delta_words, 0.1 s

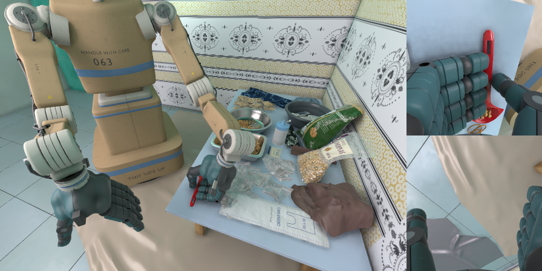R -289 496 268, 1 100 -1, 92 0 40, 156, tips 0 -96 181, 43 93 184, 14 93 184, -14 93 184, -43 93 184. L -5 567 441, -38 92 12, -89 -40 23, 7, tips 0 42 181, 43 10 167, 14 10 167, -14 10 167, -43 10 167. Camera 575, -1 59 81, 100 1 0

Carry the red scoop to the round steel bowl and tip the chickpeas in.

R right 0i500500500m500500500r500500500l500500500 L right 0 tipaway 0 close 3t500498500i500502499m500502499r500502499l500502499
